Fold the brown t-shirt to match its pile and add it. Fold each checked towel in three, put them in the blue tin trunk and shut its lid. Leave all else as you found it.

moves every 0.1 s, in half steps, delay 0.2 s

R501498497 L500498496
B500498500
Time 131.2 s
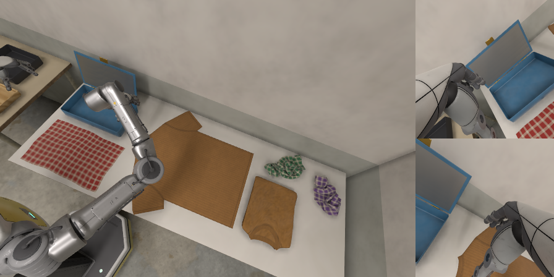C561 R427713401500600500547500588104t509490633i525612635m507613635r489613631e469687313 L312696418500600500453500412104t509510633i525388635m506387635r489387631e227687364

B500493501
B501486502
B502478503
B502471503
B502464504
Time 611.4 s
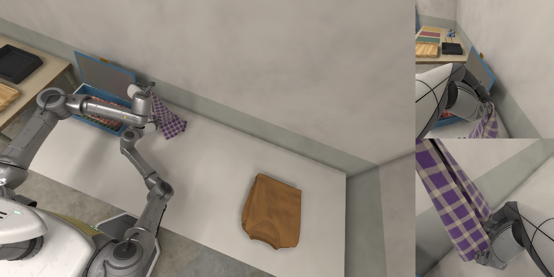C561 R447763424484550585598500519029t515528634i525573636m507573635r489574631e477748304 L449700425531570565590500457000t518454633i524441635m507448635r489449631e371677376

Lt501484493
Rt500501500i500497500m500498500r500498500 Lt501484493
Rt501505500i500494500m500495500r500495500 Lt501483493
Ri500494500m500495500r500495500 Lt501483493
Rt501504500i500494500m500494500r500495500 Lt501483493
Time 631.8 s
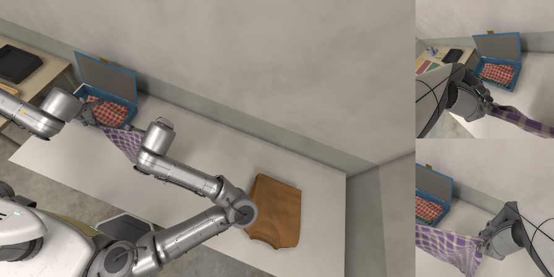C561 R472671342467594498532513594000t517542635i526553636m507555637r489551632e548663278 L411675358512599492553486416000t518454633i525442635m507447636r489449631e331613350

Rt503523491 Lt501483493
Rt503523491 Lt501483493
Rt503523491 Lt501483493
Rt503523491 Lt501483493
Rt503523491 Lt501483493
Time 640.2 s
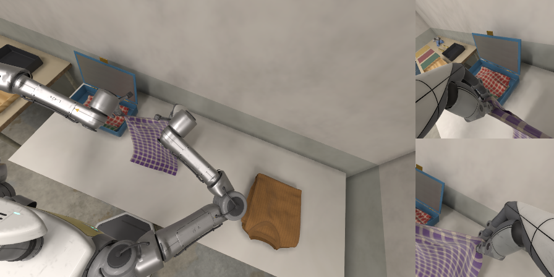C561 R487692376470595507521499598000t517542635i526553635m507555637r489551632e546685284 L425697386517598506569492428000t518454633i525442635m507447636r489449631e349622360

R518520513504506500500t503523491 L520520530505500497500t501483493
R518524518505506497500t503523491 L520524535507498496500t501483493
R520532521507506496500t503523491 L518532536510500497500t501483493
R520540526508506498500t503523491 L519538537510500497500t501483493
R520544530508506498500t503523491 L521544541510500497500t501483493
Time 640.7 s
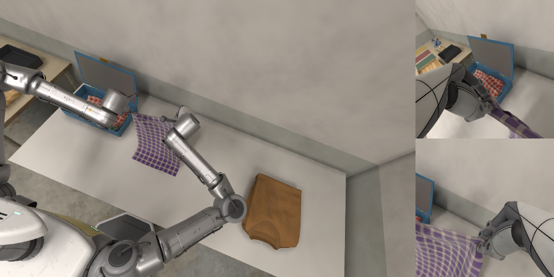C561 R493697379471595512526496596000t517542635i526553635m507555637r489551632e547689282 L432702394519598510569494428000t518454633i525442635m507447636r489449631e355627363

R522548534508506498500t503523491 L521548541510502497500t501483493e529538517
R520550535508506498500t503523491 L519550542512502496500t501483493e528538515
R521552536508506498500t503523491 L521550541512502496500t501483493e529542517
R521548536510506497500t503523491 L519548542512502496500t501483493e527544518
R518548536510504497500t503523491 L518548543510502497500t501483493e526546516
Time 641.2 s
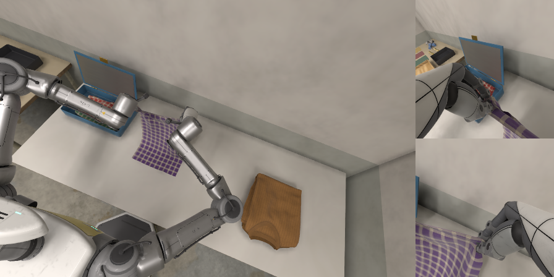C561 R498708387473594519531490595000t517542635i526553635m507555637r489551632e546698282 L437712404521596517569498427000t518454633i525442635m507447636r489449631e362635367

R518548536507504496500t503523491 L517546541510502497500t501483493e525546514
R518546536505504497500t503523491 L516544539508502498500t501483493e524544512
R516542535508506498500t503523491 L516544539508504498500t501483493e523542510
R516542535508504498500t503523491 L514542540508504498500t501483493
R516544535508504498500t503523491 L516542539508502498500t501483493
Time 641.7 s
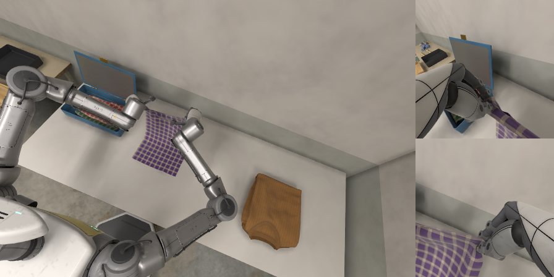C561 R504722399476594526534483592000t517542635i526553635m507555637r489551632e543706284 L444726416523594525567503426000t518454633i525442635m507447636r489449631e368645370

R517542536505504497500t503523491 L516542539508502498500t501483493
R517542536505504497500t503523491 L516542539508504498500t501483493
R515542537506504499500t503523491 L514542540508504498500t501483493
R517544536506504499500t503523491 L513542538508504498500t501483493
R517544536505504497500t503523491 L513540538509504500500t501483493e530546500
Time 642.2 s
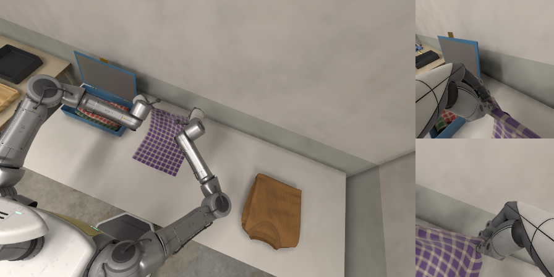C561 R509733409479592532537478590000t517542635i526553635m507555637r489551632e538714287 L449737427525592529565507424000t518454633i525442635m507447636r489449631e374656373

R515542537507504496500t503523491 L513542538509504500500t501483493e530544498
R516540539t503523491 L513540538508504498500t501483493
R516540539505502497500t503523491 L513540538506504499500t501483493
R514540540505502497500t503523491 L513540538507504501500t501483493
R509530527t503523491 L508530528t501483493
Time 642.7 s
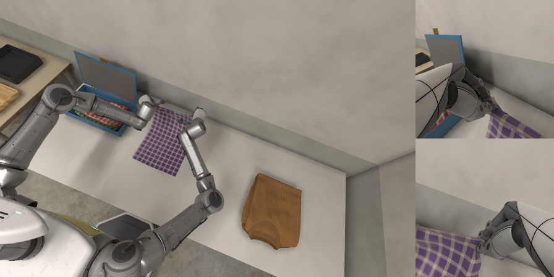C561 R514744419481591536539473588000t517542635i526553635m507555637r489551632e531720292 L454748438527590534562511422000t518454633i525442635m507447636r489449631e380667373

R503512510t503523491 Lt501483493
R499500498502502499500t503523491 Lt501483493
R497498495t503523491 Lt501483493
Rt503523491 L495498498502502499500t501483493
Rt503523491 Lt501483493
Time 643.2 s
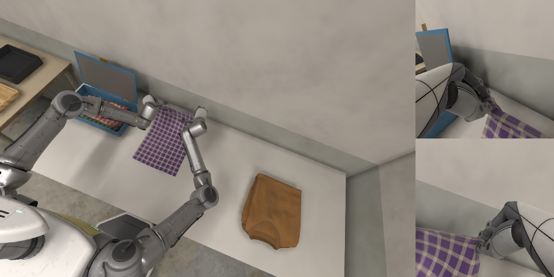C561 R516750426482591538540471587000t517542635i526553635m507555637r489551632e527722296 L456754444527589536561513422000t518454633i525442635m507447636r489449631e384674372

Rt503523491 Lt501483493
Rt503523491 Lt501483493
Rt503523491 Lt501483493
Rt503523491 Lt501483493
Rt503523491 Lt501483493
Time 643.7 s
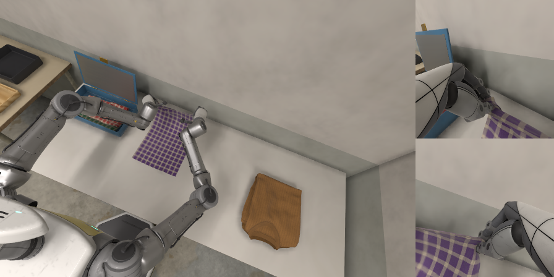C561 R516751426482591539540471587000t517542635i526553635m507555637r489551632e527722296 L456754444528589536560513421000t518454633i525442635m507447636r489449631e383674372

Rt503523491 Lt501483493
R498498496t503523491 L496500497500498500500t501483493
R498506488502502499500t503523491 L497506490495494496500t501483493
R499514476503502496500t503523491e504516482 L498512483490492489500t501483493
R497520468504504495500t503523491e506524477 L495516478488492486500t501483493
R494522467504504495500t503523491 L493518477488490486500t501483493
R491524466504502495500t503523491 L489522474487490489500t501483493
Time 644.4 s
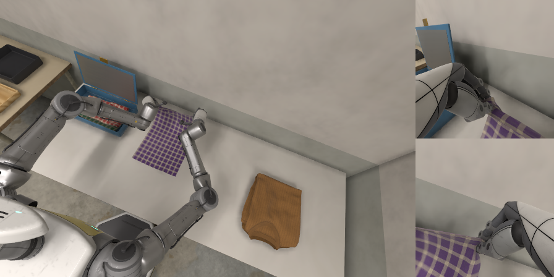C561 R516752423484590540541470586000t517542635i526553635m507555637r489551632e527724293 L456755442530589534563508423000t518454633i525442635m507447636r489449631e383675373

R489526465506502495500t503523491 L488522472487492489500t501483493e490506503
R487530462506504495500t503523491 L488524468487492489500t501483493
R486530460506504495500t503523491 L487526466488492490500t501483493
R486530460508504494500t503523491 L484528465488492490500t501483493
R486532460508504494500t503523491 L483530464487492489500t501483493e474532507
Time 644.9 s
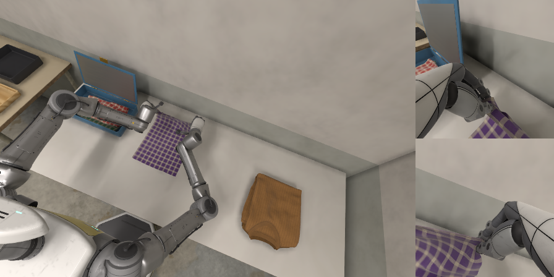C561 R515759415490589544542463583000t517542635i526553635m507555637r489551632e528734284 L454762435538589527569492428000t518454633i525442635m507447636r489449631e378676374

R486534460508504494500t503523491 L483530464487492489500t501483493e465546507
R484534461508502494500t503523491 L482532464487492489500t501483493e467552506
R484536461507502492500t503523491 L483532464486494489500t501483493e463556503
R484534461507502492500t503523491 L484528465486492489500t501483493e462554500
R483538459507502492500t503523491 L484534465486492489500t501483493e470558498
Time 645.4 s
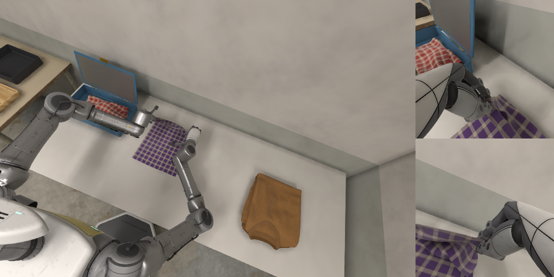C561 R512769405496586551543455579000t517542635i526553635m507555637r489551632e524746273 L451770425544587520573478435000t518454633i525442635m507447636r489449631e370684376

R486536460507502492500t503523491 L484532465486492489500t501484493e470558495
R486538460506502490500t503523491 L484532465484492490500t501484493e467556492
R486538464506502490500t503523491 L483530468484494490500t501484493e471552492
R491524478t503523491 L489520479490496494500t501484493e483536493
Rt503523491 Lt501484493
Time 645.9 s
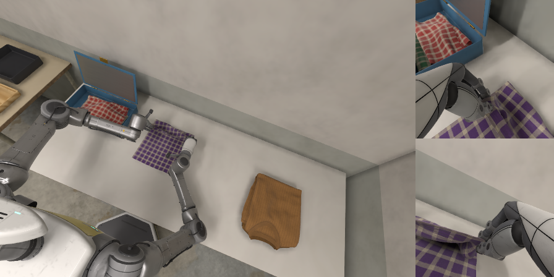C561 R508778394504583556540447575000t517542635i526553635m507555637r489551632e518756262 L448778416551585512575463445000t518454633i525442635m507447636r489449631e360698375

R499498498t503523491 Lt501484493
Rt503523491 Lt501484493
Rt503523491 Lt501484493
Rt503523491 Lt501484494
Rt503523491 Lt501484494
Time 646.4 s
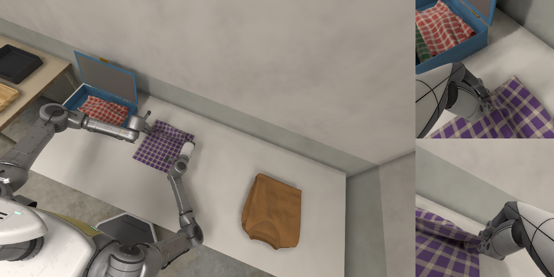C561 R507782392507582557539445574000t517542635i526553635m507555637r489551632e515759259 L447781414553584509575458448000t518454633i525442635m507447636r489449631e357702374

Rt503523491 L496498500t501484493
Rt503523491 Lt501484493
Rt503523491 Lt501484493
R499496498t503523491 Lt501484493
Rt503523491 Lt501484493
R498500496502500499500t503523491 L495502496t501484493
R493508490501500497500t503523491 L490508489497500499500t501484493e491518496
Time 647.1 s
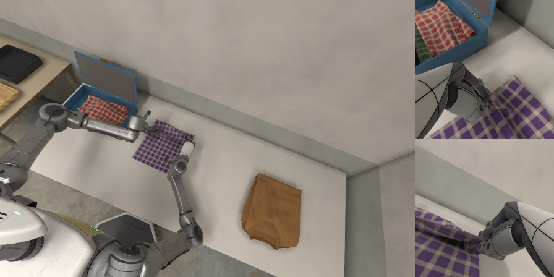C561 R507781392507582557539445574000t517542635i526553635m507555637r489551632e515759259 L447781414553584509574458448000t518454633i525442635m507447636r489449631e357702374

R490516485500500496500t503523491 L488512486496500497500t501484493e487530493
R489516483t503523491 L487514484496500497500t501483493e485530492
R492516484501500497500t503523491 L487514484496500497500t501483493e486530491
R492516484501500497500t503523491 L488514486t501483493e488530490
R493512486501500497500t503523491 L490512489499498498500t501484493e491526491
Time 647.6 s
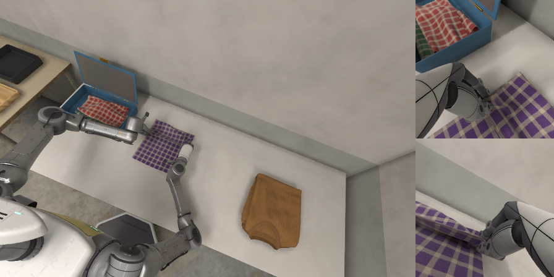C561 R505785389509581557538444574000t517542635i526553635m507555637r489551632e513761256 L444784411555584507574456449000t518454633i525442635m507447636r489449631e354707373

R495506491t503523491 Lt501483493e495512496
Rt503523491 L496500497499500498500t501483493
Rt503523491 Lt501483493
Rt503523491 Lt501483493
Rt503523491 Lt501484494
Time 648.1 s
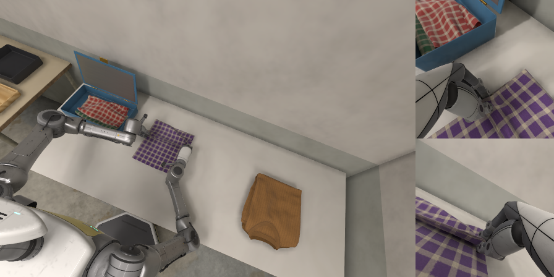C561 R504787387510581558537443573000t517542635i526553635m507555637r489551632e511763254 L443787409556583506573454450000t518454633i525442635m507447636r489449631e351711372

Rt502519493i497491496m499493496r500502500 L499496498t501488495i498507497m499504497r500498500
Rt501508497i498500499m499500497r500507500 Lt500497499i499502499m500497499r500493500e503512496
R500496500t500499499i500508500m499506498r500511501 L497496499t499506501i499497501m500491500r500492500
Rt500497499i500511501m500507498r500508500 L497498499t499508501i500496501m500491500r500492500
R499496498t499496500i499507499m500507500r500505500 Lt499508501m500492500r500494500
Ri499503500m500503501 Lt499504501m500497500
Rm500500501 Lt500501500
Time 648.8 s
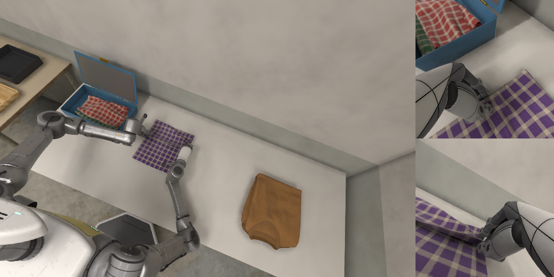C561 R505787387510581558537443573002t517542634i526560635m506560635r489561632e512763254 L443786410556583506574454450003t517458634i525439635m506440635r489441631e351713371

Rt500498500i500501500m500501500r500502500 Li500499500r500498500
R497496499t499497500i500502500m500502500r500503500 L499496498t500502500i500497500m500497500r500496500e503508496
R499494498t500499500i500501500m500501500r500501500 L499494498t500501500i500499500m500499500r500499500e502514495
R498492496t499497500i500503500m500503500r500504500 L499494498t499504500i500496500m500496500r500496500e501516493
R497492495t500499500i500501500m500501500r500501500 L499492498t500501500i500499500m500499500r500499500e501516493
R496492493t499496500i500504500m500504500r500504500 L495490498501502502500t499504500i500496500m500496500r500496500e497514495
